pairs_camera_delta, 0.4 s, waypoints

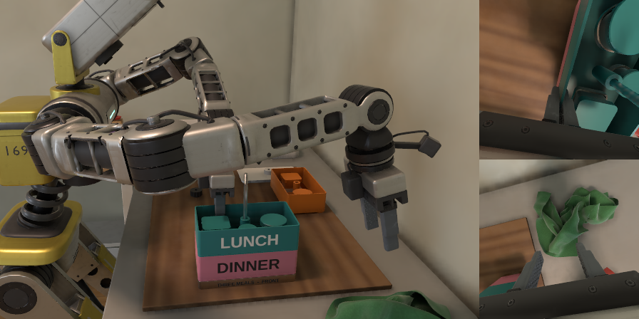R 225 115 658, 24 90 36, 15 33 -93, 56. L -43 127 891, -2 94 34, 15 33 -93, 3. Base. Camera 1310, 2 -94 -34

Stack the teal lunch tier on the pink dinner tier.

R: position x=+0 y=+0 z=+0 | L: position x=+0 y=+0 z=+1 rotation rx=-0.1 ry=+0.4 rz=+0.1 grip=+12 | base forward=+0 left=+0 turn_left=+0.0
